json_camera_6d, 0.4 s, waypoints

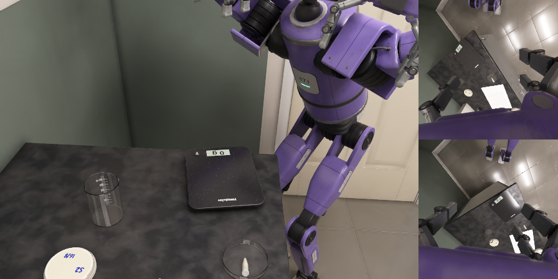R 13 -306 881, 0 82 57, 65 43 -63, 128. L 265 -136 666, -21 73 64, 87 44 -22, 128. Camera 1568, 0 -82 -57
{"right": {"position": [0.013, -0.306, 0.881], "rotation": [0.763, -0.370, 0.531, 0.647, 0.432, -0.629], "gripper": 0.128}, "left": {"position": [0.265, -0.136, 0.666], "rotation": [0.448, -0.514, 0.732, 0.869, 0.443, -0.221], "gripper": 0.128}}

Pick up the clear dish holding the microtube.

{"right": {"position": [0.013, -0.307, 0.881], "rotation": [0.763, -0.370, 0.531, 0.647, 0.433, -0.628], "gripper": 0.128}, "left": {"position": [0.236, -0.006, 0.638], "rotation": [0.089, -0.722, 0.686, 0.941, 0.287, 0.180], "gripper": 0.128}}
